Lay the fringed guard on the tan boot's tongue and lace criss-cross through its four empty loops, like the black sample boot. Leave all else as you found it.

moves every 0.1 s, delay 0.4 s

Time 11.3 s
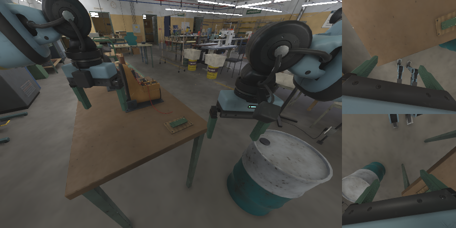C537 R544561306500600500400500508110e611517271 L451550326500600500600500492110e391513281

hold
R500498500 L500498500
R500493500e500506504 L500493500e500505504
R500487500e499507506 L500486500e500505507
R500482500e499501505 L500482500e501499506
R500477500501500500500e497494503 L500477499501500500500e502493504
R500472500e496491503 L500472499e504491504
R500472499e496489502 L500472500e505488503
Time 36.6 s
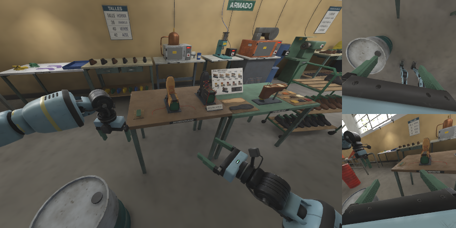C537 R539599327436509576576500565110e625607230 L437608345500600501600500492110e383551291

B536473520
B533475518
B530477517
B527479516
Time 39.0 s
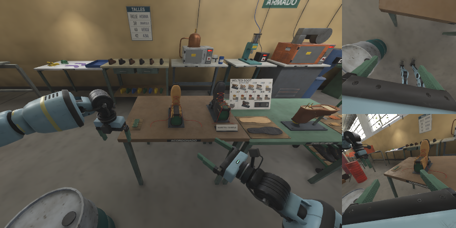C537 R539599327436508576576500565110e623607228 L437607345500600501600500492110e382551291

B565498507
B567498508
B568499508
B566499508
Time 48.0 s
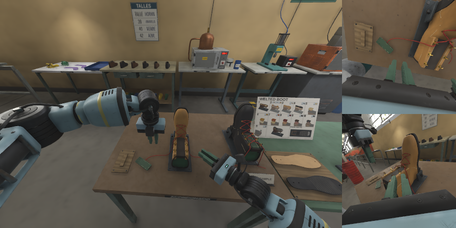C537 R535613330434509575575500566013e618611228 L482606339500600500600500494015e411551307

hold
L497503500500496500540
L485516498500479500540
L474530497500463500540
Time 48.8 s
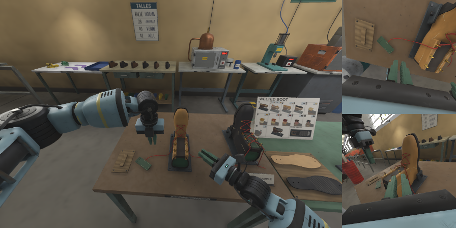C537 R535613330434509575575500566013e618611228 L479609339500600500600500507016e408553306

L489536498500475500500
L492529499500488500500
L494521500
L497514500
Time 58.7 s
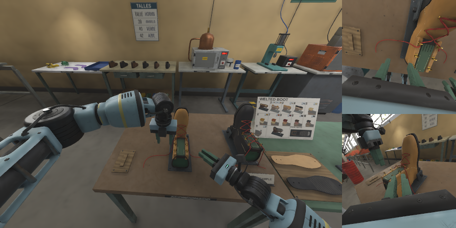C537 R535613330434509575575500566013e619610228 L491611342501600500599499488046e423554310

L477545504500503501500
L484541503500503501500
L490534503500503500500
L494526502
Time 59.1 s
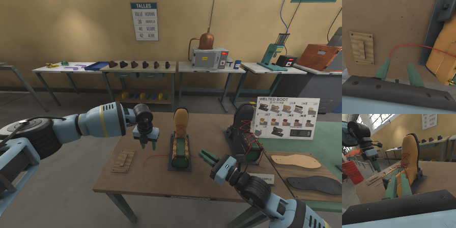C537 R535613330434509575575500566013e619610228 L472626345501600500598499483046e407560305

L497519501
L500510501501501500500
hold
L500500500500500500500
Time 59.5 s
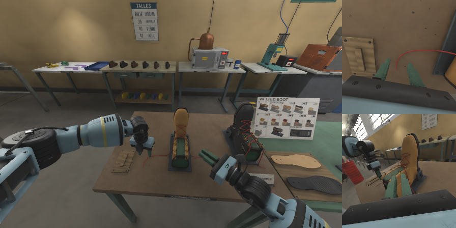C537 R535613330434509575575500566013e619610228 L466643346500600499598500478046e405568302

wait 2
L500500500500500500497
L500500498
L499501496500500500497
L499502496
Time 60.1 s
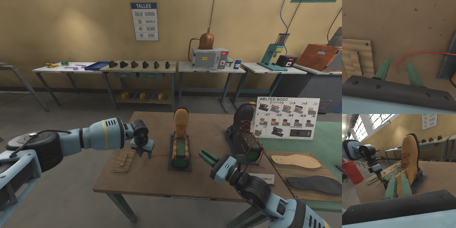C537 R535613330434509575575500566013e619610228 L465647347500600499597500477046e406571302

L499503496500499500497
L499503495
L499502495500499500497
L499502496
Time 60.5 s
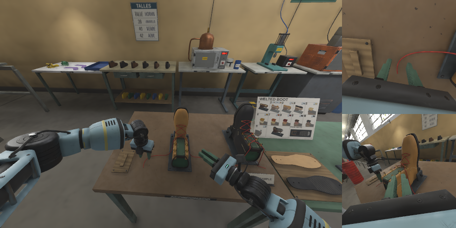C537 R535613330434509575575500566013e619610228 L465647346500600499597500477040e405571301

L499503496501500500497
L499504495
L499504496500500500497
L499504497
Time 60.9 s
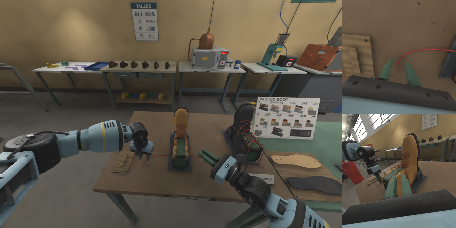C537 R535613330434509575575500566013e619610228 L465648344500600499598500479034e404571301

L500505498500499500497
L500506499
L500505500500500500497
L500505500
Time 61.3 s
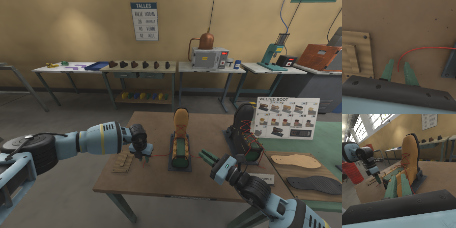C537 R535613330434509575575500566013e619610228 L464649342500600500598500479028e403572300

L500505500500500500497
L500506500
L500500500
hold
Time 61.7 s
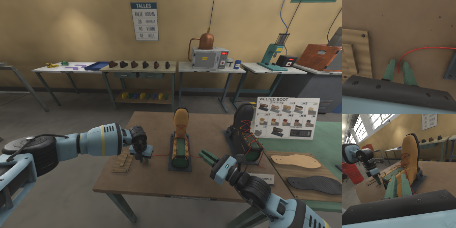C537 R535613330434509575575500566013e619610228 L464651341500600500598500479022e403573300

hold
hold
hold
hold
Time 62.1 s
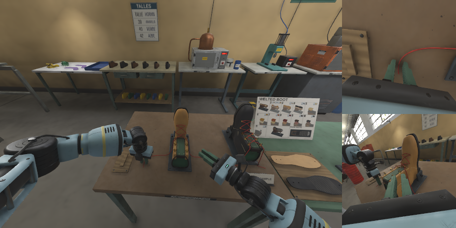C537 R535613330434509575575500566013e619610228 L464653342500600500598500479019e403574300

L500500500500500500492
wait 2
L500500500500500500496
hold
L501500500500500500497
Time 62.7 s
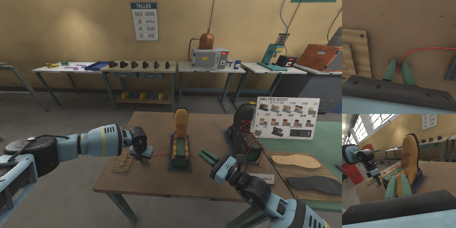C537 R535613330434509575575500566013e619610228 L464652341500600500598500479017e403574300

hold
L500500500
hold
R499501501 L504485501500494500500
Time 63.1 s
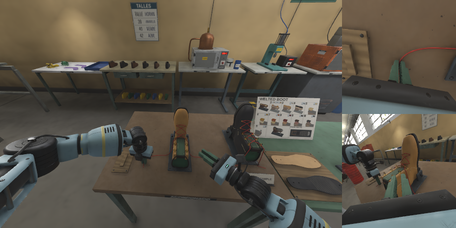C537 R535613330434509575575500566013e619610228 L464652341500600500598500479005e403574300

R497502503 L511464501500487500500
R496502504 L516451503500483500500
R496502504 L520450503500481500500
R496502505 L524452505500481500500
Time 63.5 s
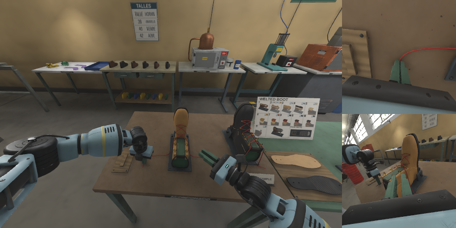C537 R535613330434509575575500566013e619610228 L464652341500600500598500480001e403574300

R496502505 L528455506499481500500
R496502504 L533459508499481500500
R496502504 L537463509500482500500
R496502504 L541469510500482500500
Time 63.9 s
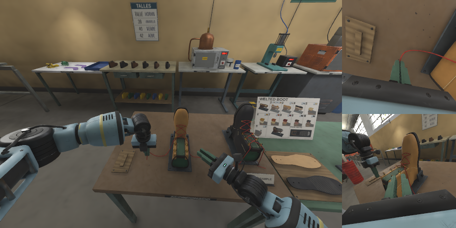C537 R534614332434509575575500566013e617611230 L472632342500600501600500506001e405567302

R497502504 L545475510500482500500
R497503505 L549484508500482500500
R496503505 L551492507500482500500
R496502504 L542499507500487500500
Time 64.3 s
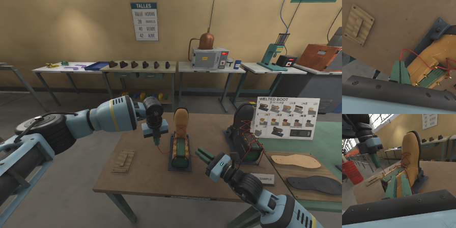C537 R532615334434509575575500566013e615613231 L486615346500600500594500533001e416559308

R496501504 L529502509
R496502504 L519504510501499500500
R496502504 L516506509
R497502503 L512507506
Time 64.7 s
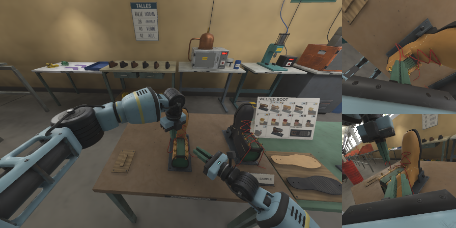C537 R530616336434509575575500566013e613614233 L507608349500600499582501557001e437556311

L507508504
L502505502
hold
L500500500
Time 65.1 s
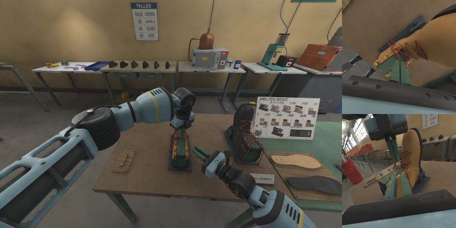C537 R529617337434509575575500566013e612614235 L516610353500600500581500559001e450556310

hold
hold
R496501504 L501505499500499500500
R492502507 L503510499500498500500
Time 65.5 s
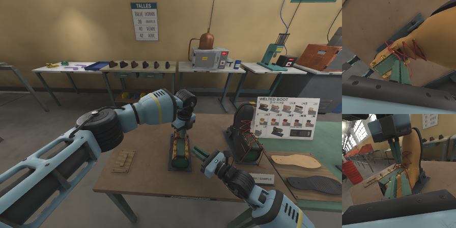C537 R529617338434509575575500566013e612615235 L517612353500600500581500559001e453557310

R494502506500501500500 L502512499500497500500
L501510499
L500506499
hold
hold
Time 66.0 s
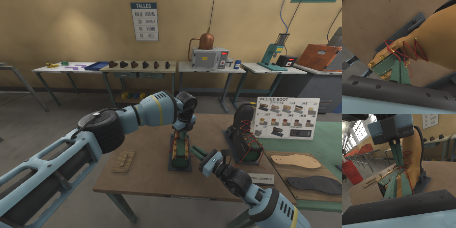C537 R527618339434509575575500566013e610615237 L518615353500600500579500561001e454558309

hold
L500500498
L500500496
L500500494
L500500494
L502500494
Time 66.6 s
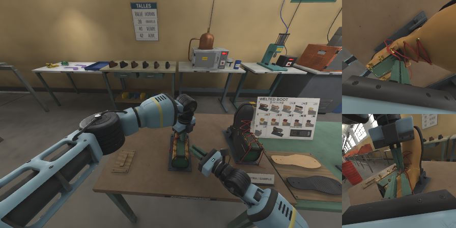C537 R526618340435509575576500565013e608616237 L518617353500600500579500562001e454559309

L505499495
L506499495
L504500496
hold
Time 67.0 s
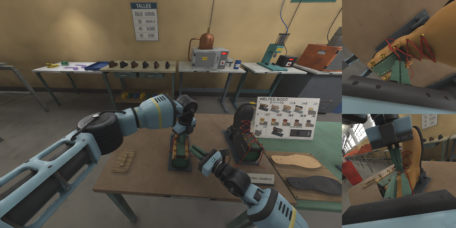C537 R526618340435509575576500565013e609616237 L518617351500600500579500561001e452559309

L501500499
hold
hold
hold
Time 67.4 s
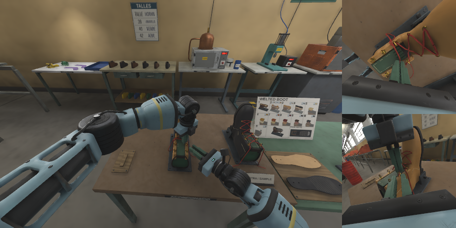C537 R526618340435509575576500565013e608616237 L520617349500600500579500562001e453559309

hold
R497499502
R495499505
R494499507
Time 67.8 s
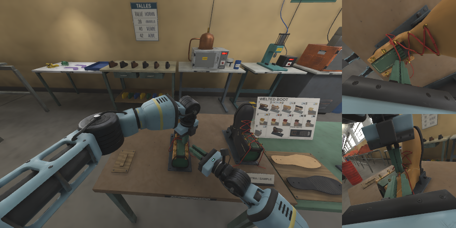C537 R526618340435509575576500565013e608616237 L520617348500600500579500562001e453559309

R494500506
R494500506
R495499506
R497499504
hold
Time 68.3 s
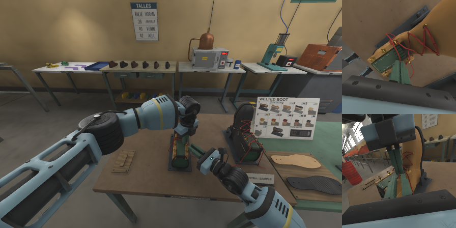C537 R525617341435509575576500565013e607617239 L520617348500600500579500562001e453559309

hold
hold
hold
R500500500500500500495
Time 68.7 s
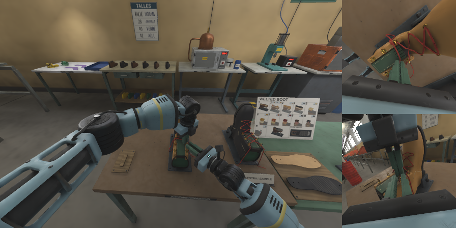C537 R523617344435509575576500565013e605618241 L520617348500600500579500562001e453559309

hold
R500500500500500500497
hold
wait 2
R500500499500500500497
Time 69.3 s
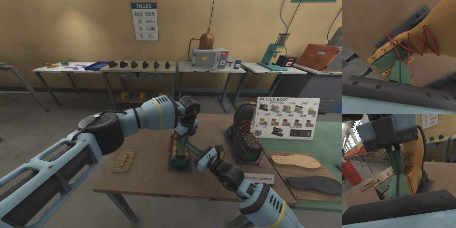C537 R523617344435509575576500565005e605618241 L520617348500600500579500562001e453559309

R501501498
hold
hold
hold
hold
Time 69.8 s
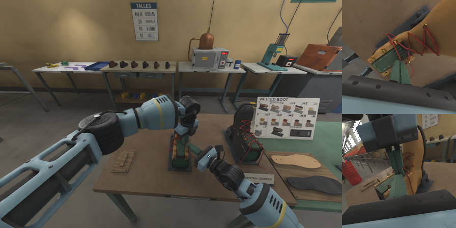C537 R523617344435509575576500565000e604618241 L520617348500600500579500561001e453559309

L499500500500500500514
hold
R501500498 L499500500500500500500
hold
R502499498 L501497499
R505499495 L502492498498499499500
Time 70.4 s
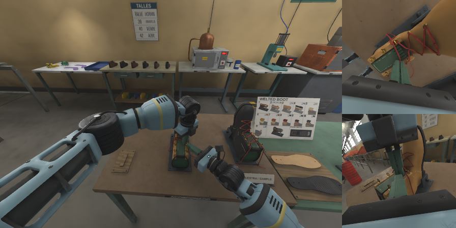C537 R523617344435508576576500565000e604618240 L520617348500600500579500561003e453559309

R508498492 L503488496497498498500
R508497490 L505488494497498497500
R509498490 L507491491497498497500
R509497491 L509495490497498498500
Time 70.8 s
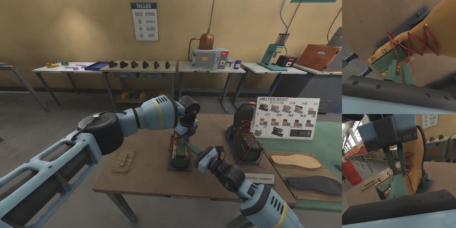C537 R523617343435509575576500565000e605618240 L520616348500600500579500561015e453559309

R508498493 L509501490497498498500
L509506490497498498500
L506510492497498497500
R499500500 L504512495498498497500
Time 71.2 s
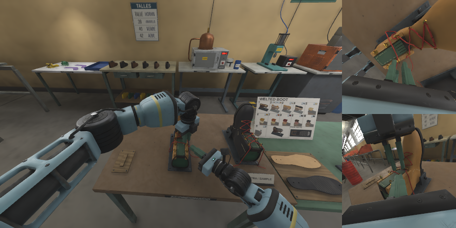C537 R527616339435509575576500565000e609616236 L522612346504600496577499564015e452558310

L502511498498499498500
hold
hold
hold
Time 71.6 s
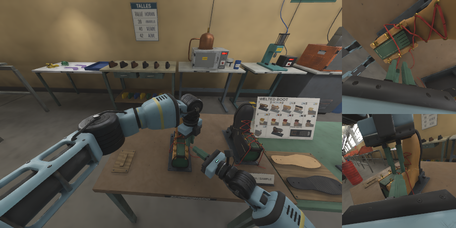C537 R529615337435509575576500565000e611616234 L525614342508599492575500566015e453560309

hold
hold
L500500500500500500494
hold
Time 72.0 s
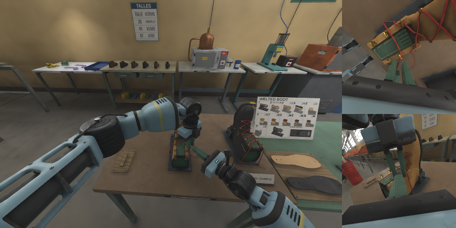C537 R529615337435509575576500565000e610616234 L526616341509599490575500567015e453562309

L500500500500500500496
hold
L500500500500500500497
hold
hold
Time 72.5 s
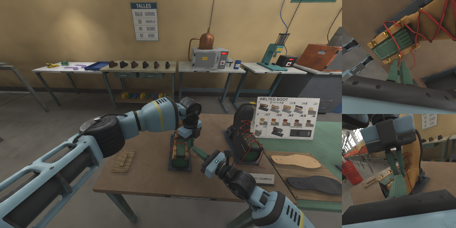C537 R529616337435509575576500565000e610616234 L526616341509599490575500567003e453562309

hold
hold
hold
R500500500500500500516
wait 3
R502500497
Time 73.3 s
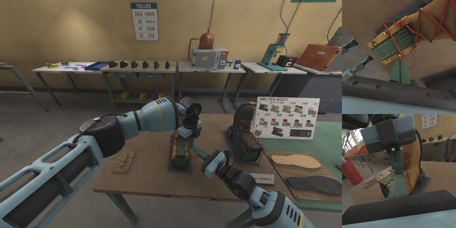C537 R529616337435509575576500565000e610616234 L526616341509599490575500567002e453562309

R505500491
R505500486 L498496500501504500500
R501500483 L496490500501511500500
R496500484 L493488500502521500500
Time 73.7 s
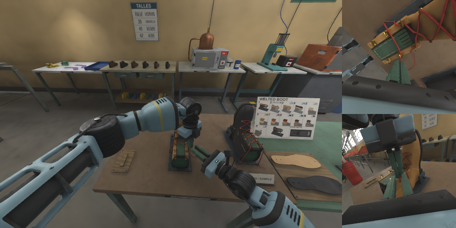C537 R529616337435509575576500565016e610616234 L526616341509599490575500567002e453562309

R492500487 L490492500503530500500
R488500489e485511488 L489496500504535500500
R485501491e479514488 L489498500504536500500
R484500494e478514491 L488499501504537501500
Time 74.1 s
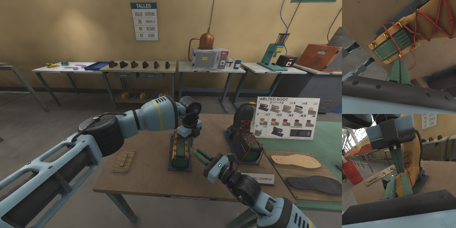C537 R530616332435509575576500565016e612616229 L525614341509599490579499561002e452561309

R483501497 L488501502503537501500
R483502500 L489502503503537500500
R484502503e477511500 L490504503504536500500
R485502506e477510502 L490505505504535500500
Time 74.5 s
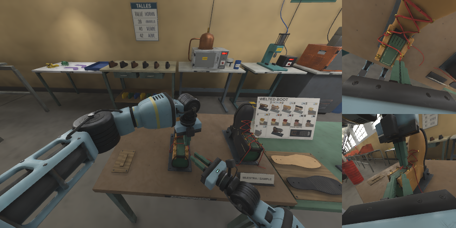C537 R525616327435509575576500565016e606620223 L521612341505600493599497516002e449559310

R486502508 L491506506503533500500
R489502508 L493505506502525500500
L497504502501512500500
L500501500501503500500
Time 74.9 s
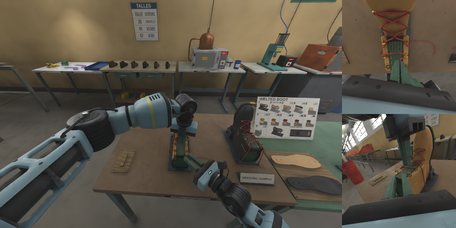C537 R518616326435509575576500566016e597625222 L516613342501600497592498462002e445558310

hold
hold
hold
L498502499500504500500
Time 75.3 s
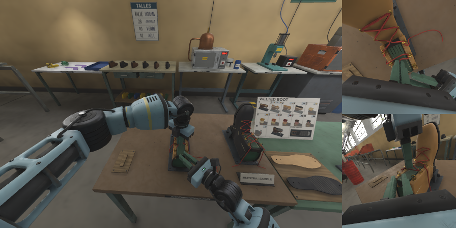C537 R514617329435509575575500566016e591627224 L513615344500600500573499432002e443558311

R499500501 L496504498500508500500
L497506499500509500500
R499500501 L499506500500507500500
R499500501500500501500 L500504500500504500500
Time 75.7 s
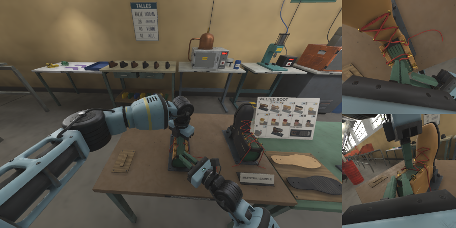C537 R514617329435509575575500566016e591627225 L513615344500600500573500432002e443558311

R499500501
hold
R499501500 L500500499
R498501501 L500500497
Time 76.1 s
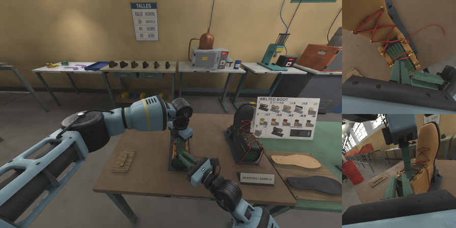C537 R513617329435509575576500566016e591627225 L512617344500600500565500424001e442559311

L500500496
R499500501 L500500495
R499500501 L499500495
L497500495499498500500
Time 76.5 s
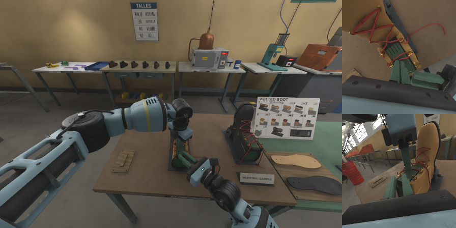C537 R513617330435508575576501566016e590627225 L512617343500600500564500423001e442559311

R499500500 L495500496499494500500
R499500501500499500500 L494500498500484500500
R499500501 L494500500500474500500
R499500501 L495500501500470500500
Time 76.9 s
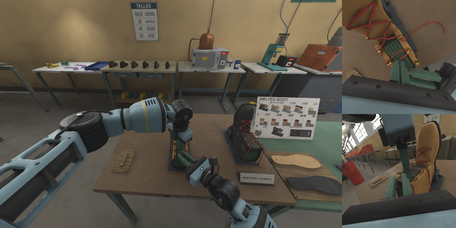C537 R512617330435508575575501566016e590628226 L512617341500600500564500423001e440559311

L495500500500469500500
R499501501 L495500499500470500500
R499501501 L495500498500469500500
R499500501 L496500498500469500500
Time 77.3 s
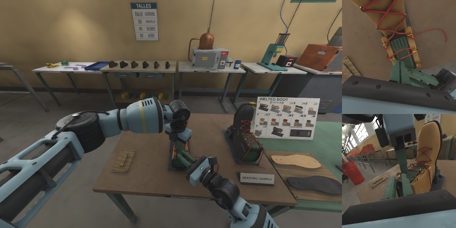C537 R512617330434508575575500566016e590627226 L509617341500600500583500445002e438560311

L496500498500471500500
L498500498500481500500
L499500499500491500500
L500500500500497500500
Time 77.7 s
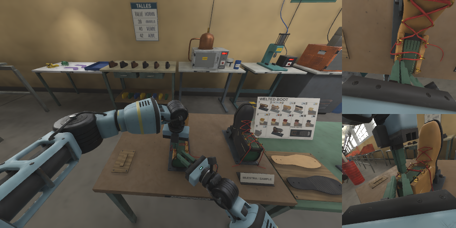C537 R511617331434508575575501566016e590627227 L507617340500600500599500488002e436560310

hold
hold
R496500501
R492501503
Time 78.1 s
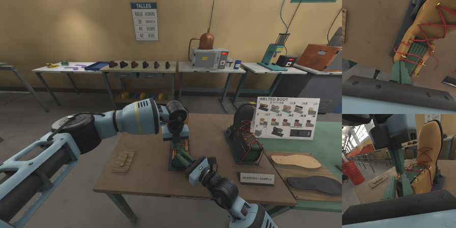C537 R511617331434508575575501566016e590627227 L507617340500600500599500512002e434561310

R491500505
R492500505
R494500506
R494500506
